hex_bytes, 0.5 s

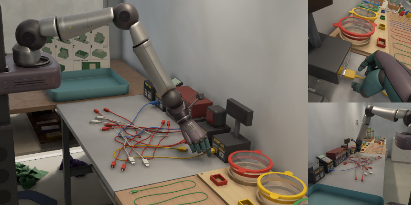R 223 771 1513, 39 91 16, 37 0 -93, 19, tips 15 24 124, 15 71 126, 6 44 74, -10 39 64, -22 40 58. Base. Camera 799, 1 36 93, 100 -4 0

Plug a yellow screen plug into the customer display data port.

800800800800800800D577FE8248048037FA80D80080080080280D81A80A7F380B800800800
